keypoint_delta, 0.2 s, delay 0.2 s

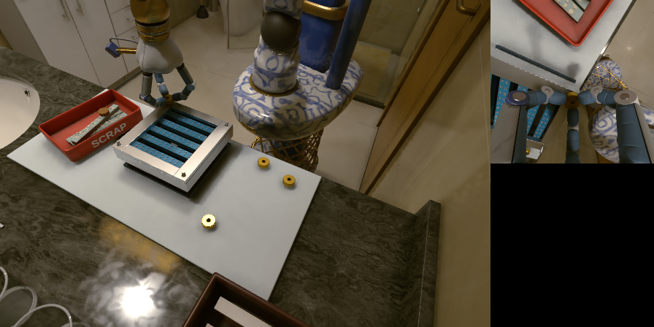R -161 397 515, -1 100 0, 52 1 85, 20, tips 0 -18 132, 16 8 132, -14 10 132. Camera 481, 3 77 64, 100 -4 0

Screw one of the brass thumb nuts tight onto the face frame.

R499501500503500493498500506t500498500i501500500m499501500
